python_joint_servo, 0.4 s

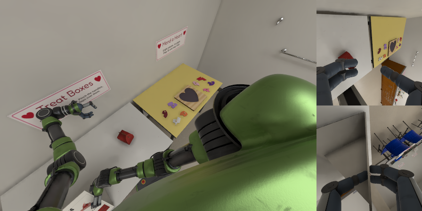R joints -70 15 62 8 -38 -102, 185 372 932, -52 63 -58, -83 -24 50, 0, tips 0 -8 129, 12 7 130, -12 7 130. L joints 13 37 59 83 -102 94, 674 156 1158, 2 -67 -74, 2 -74 67, 45, tips 0 32 130, 12 -31 131, -12 -31 131. Torso joints 815. Base. Camera 96 -33 1810, 49 -29 -82, -51 -86 0
right.servo_j([-1.217, 0.271, 1.087, 0.148, -0.661, -1.786])
right.gripper.move(0.000)
right.move_thumb(0.000, -0.008, 0.129)
right.move_index(0.012, 0.007, 0.130)
right.move_middle(-0.012, 0.007, 0.130)
left.servo_j([0.226, 0.647, 1.026, 1.450, -1.777, 1.643])
left.gripper.move(0.045)
left.move_thumb(0.000, 0.032, 0.130)
left.move_index(0.012, -0.031, 0.131)
left.move_middle(-0.012, -0.031, 0.131)
torso.move(0.815)
base.move(0.000, 0.000, 0.000)

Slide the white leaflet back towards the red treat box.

right.servo_j([-1.112, 0.098, 1.315, 0.238, -0.736, -1.929])
right.move_thumb(0.000, -0.003, 0.125)
right.move_index(0.012, 0.003, 0.128)
right.move_middle(-0.012, 0.002, 0.128)
left.gripper.move(0.046)
left.move_index(0.012, -0.032, 0.131)
left.move_middle(-0.012, -0.030, 0.131)
